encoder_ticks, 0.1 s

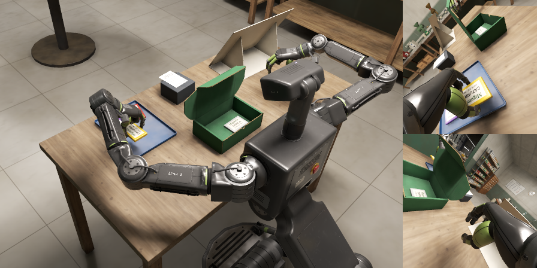R joints 52 111 -48 107 147 -51 -55, 379 -422 959, 26 20 -94, 72 61 33, 30, tips 15 24 125, 24 69 125, 6 70 125, -10 40 67, -21 39 60. L joints 86 43 -68 65 114 -91 -65, 545 235 896, 1 -1 -100, 0 100 -1, 38, tips 15 -10 124, 15 -82 125, 6 -45 63, -10 -42 56, -22 -41 51. Torso joints 265. Base. Camera -378 849 1921, 49 -53 -69, -70 -71 5
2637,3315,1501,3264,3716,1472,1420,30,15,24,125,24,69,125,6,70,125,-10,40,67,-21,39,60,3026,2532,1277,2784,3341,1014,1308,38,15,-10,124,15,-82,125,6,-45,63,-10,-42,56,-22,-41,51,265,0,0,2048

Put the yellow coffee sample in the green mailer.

2638,3315,1497,3265,3717,1474,1417,30,15,24,125,24,69,125,6,69,125,-10,40,67,-21,39,60,3048,2587,1278,2907,3345,1055,1446,23,16,-26,123,16,-68,124,6,-44,63,-10,-43,56,-21,-41,51,266,0,0,2048
